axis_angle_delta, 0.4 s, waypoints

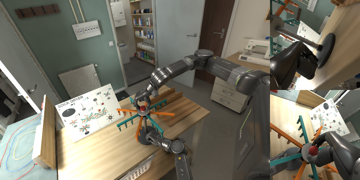R 499 -71 262, 0 -1 -100, 92 40 -1, 32, tips 21 23 124, 23 70 125, 6 71 126, -10 41 57, -22 40 52. L 460 -30 20, 63 22 -74, -75 41 -52, 0, tips 21 -44 80, 17 -51 125, 6 -43 75, -10 -40 66, -22 -38 60. Base. Camera 168 351 758, 55 -62 -56, -81 -57 -15

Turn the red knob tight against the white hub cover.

right position: 0.1 -0.1 0.2; rotation: 0.02 -0.01 1.00 21.7; gripper: 4.0; thumb: -0.5 -0.4 0.0; index: 0.1 0.5 0.0; middle: 0.1 0.3 0.0; ring: 0.0 -0.1 0.6; little: 0.1 -0.1 0.6
left position: -0.1 0.2 -0.9; rotation: 0.31 0.95 0.09 1.1; thumb: 0.0 0.0 0.0; index: 0.1 0.7 -0.3; middle: 0.0 0.0 0.1; ring: 0.0 0.0 0.0; little: 0.0 0.0 0.0
base: 0.0 0.0 0.0
